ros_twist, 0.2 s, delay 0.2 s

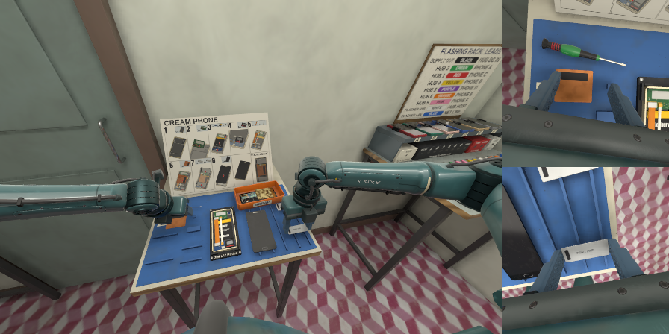R 399 -212 32, -1 0 -100, 3 -100 0, 65. L 513 154 40, 50 -6 -86, -13 -99 -1, 69. Base. Camera 116 -16 479, 80 -14 -58, -18 -98 0

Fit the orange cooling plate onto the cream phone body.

right_twist: {linear: {x: 0.000, y: 0.000, z: 0.000}, angular: {x: 0.00, y: 0.00, z: 0.00}}
right_gripper: {position: 0.063}
left_twist: {linear: {x: 0.006, y: 0.011, z: -0.011}, angular: {x: -0.01, y: 0.00, z: 0.09}}
left_gripper: {position: 0.069}
cmd_vel: {linear: {x: 0.000, y: 0.000}, angular: {z: 0.00}}
